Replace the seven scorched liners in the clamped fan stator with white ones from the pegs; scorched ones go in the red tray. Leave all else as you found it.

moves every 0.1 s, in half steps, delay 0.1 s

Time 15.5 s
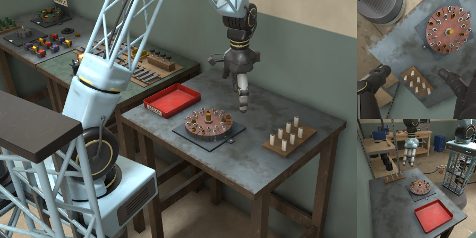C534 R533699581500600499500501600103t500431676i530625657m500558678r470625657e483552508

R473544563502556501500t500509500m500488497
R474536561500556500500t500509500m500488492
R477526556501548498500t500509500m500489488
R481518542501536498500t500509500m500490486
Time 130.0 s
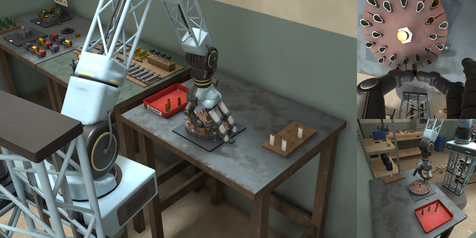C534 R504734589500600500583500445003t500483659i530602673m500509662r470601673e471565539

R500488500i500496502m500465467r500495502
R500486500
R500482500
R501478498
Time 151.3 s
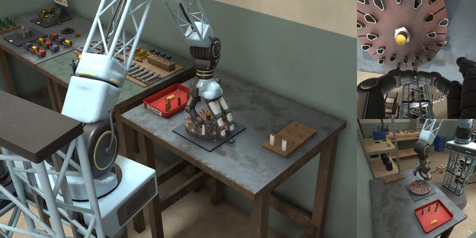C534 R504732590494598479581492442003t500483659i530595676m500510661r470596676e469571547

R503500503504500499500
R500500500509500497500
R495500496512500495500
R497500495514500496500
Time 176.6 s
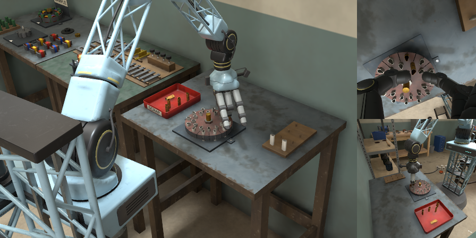C534 R523730606502600492523492403021t500477657i530624657m500521660r470623658e467576553

R500520500
R500516500t500501500m500499500
R500510500
R500506500
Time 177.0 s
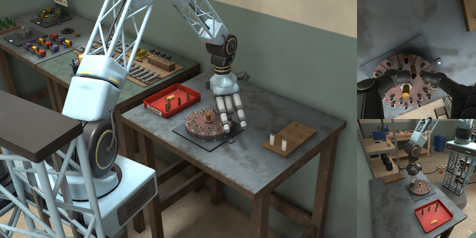C534 R523734606502600492523492403020t500477658i530624657m500520660r470622659e468579555

hold
R500500500
hold
hold
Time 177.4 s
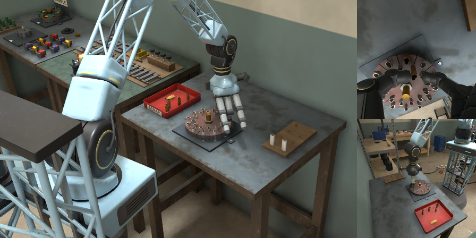C534 R523734606502600492523492403019t500478658i530624657m500520660r470622659e468579555

hold
R501502498t500502500m500498500
R499504498t500504500m500495500
Rt500501500
Rt500499500m500495500
Rm500495500
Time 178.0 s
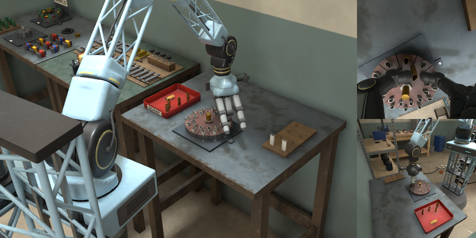C534 R523735606502600492523492403013t500480658i530624657m500516660r470622659e468579555

Rm500495500
Rm500495500
Rt500501500m500499500r500503498
Rt500510496i500498502m500487492r500500499
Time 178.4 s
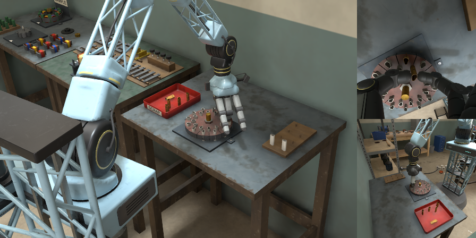C534 R523735606502600492523492403010t500478658i530624657m500511660r470622659e468579555

Rt500519490i500496504m500475482r500496503
Rt500524485i500493506m500468473r500492506
Ri500492506m500469474r500492506
Rt500525484i500492506m500468474r500492506
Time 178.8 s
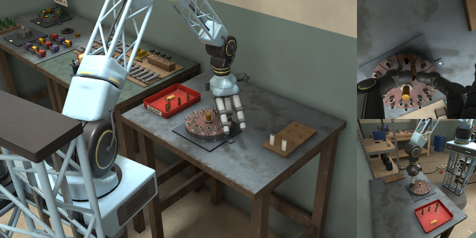C534 R523735606502600492523492403005t500480658i530621660m500508659r470619661e468579555

R501498498i500492506r500492505
R501496498498500499500i500492505r500492505
R501494496i500492505m500467474r500492505
R501492496i500492505r500492505
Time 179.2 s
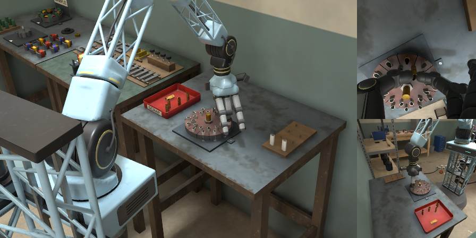C534 R523735606502600492523492403004t500481658i530611667m500509659r470609668e468579556

R501486496i500492505r500492504
R501480496i500492504m500467473r500492504
R500472500i500491504r500493504
R497464503
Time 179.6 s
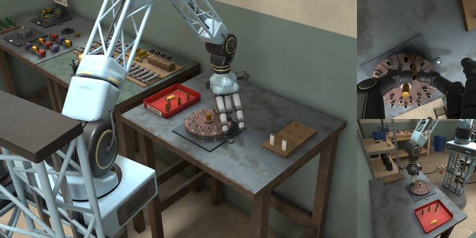C534 R523732606502600492523491403004t500482658i530601673m500509660r470599674e467578555

R483464514500504500500
R465470527500508500500
R440482549500514500500
R418494565500518500500
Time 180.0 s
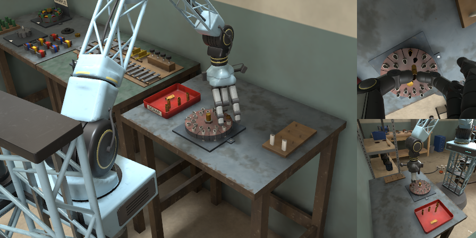C534 R520725609502600492520492402004t500482658i530595675m500509660r470595676e463575553

R406500577500522500500
R401500581500522500500e440520532
R399500581500522500500e443522531
R399500581500524500500e441526530
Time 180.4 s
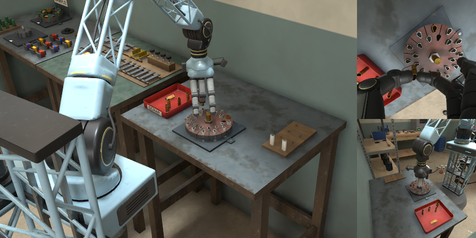C534 R501724625501600492505492400004t500481658i530595676m500509660r470595677e450578560

R399500581500524500500
R399502581500522500500
R401500579502522501500
R404502576502522501500
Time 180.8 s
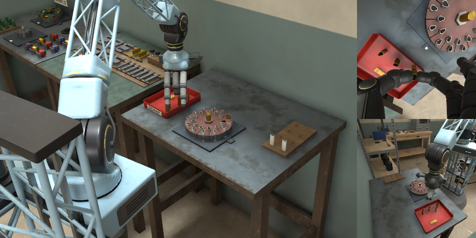C534 R479724642500600491487491401004t500481658i530595676m500509660r470595677e437584567

R418514565502520501500e443546531
R437528552502514501500e437554531
R460550530501508502500e443560531
R481564513e454560528
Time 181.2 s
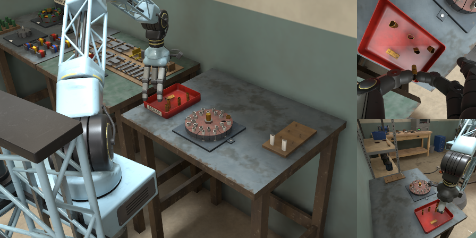C534 R461727657498600492473492404004t500481658i530595676m500509660r470595677e424594573

R497562503
R502550501
R502532499501500498500
R501520498
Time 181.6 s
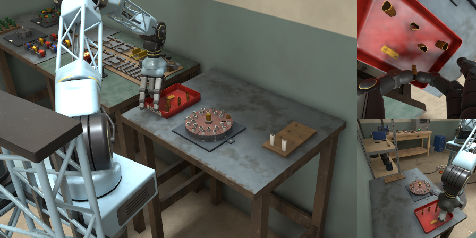C534 R459740659497600492472492404004t500481658i530595676m500509660r470595677e419605578

hold
hold
hold
R500500500
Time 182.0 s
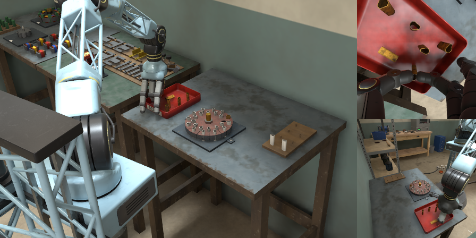C534 R459743659498600492472492404004t500481658i530595676m500509660r470595677e418606579

Rt500519488m500474482
R500502500t500507496m500490495
Rt500499500m500499500
Rm500500501
Rt500499500m500500499
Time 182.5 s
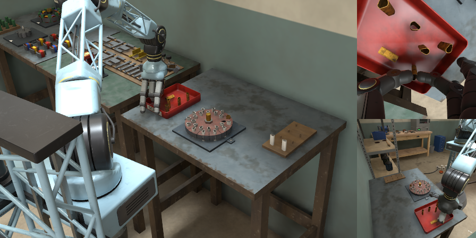C534 R459743659498600492472492404006t500481658i530595676m500510660r470595677e418607579

R500494500m500500499
R501480498t500497500i500502499m500502499r500502499
R502458499t500494499i500511495m500509499r500511494
R505442497500498500500t500490500i500516491m500514499r500517491
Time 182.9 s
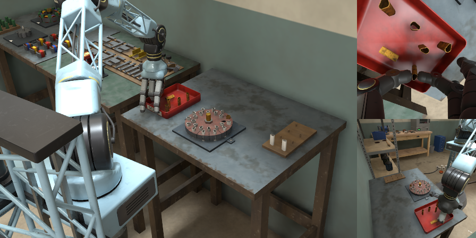C534 R459741659498600492472492404009t500479658i530595675m500512660r470595676e418605579

R519440487500490500500t500493499i500520488m500512500r500519489
R536450471500478500500t500497500i500518488m500506501r500515489
R562468454502464501500t500501500i500513491r500512490
R583486437502450501500t500503500i500507494
